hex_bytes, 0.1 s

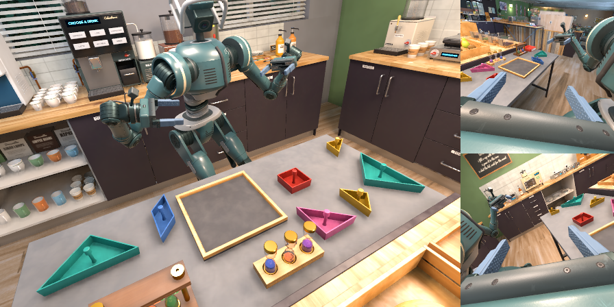R -205 307 764, 95 17 28, 25 19 -95, 110. L 170 285 1075, -58 18 -79, -78 14 60, 110. Base. Camera 561, -4 54 84, 100 8 0

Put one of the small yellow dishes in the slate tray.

80080080080080080000080080080080080080000090182A795
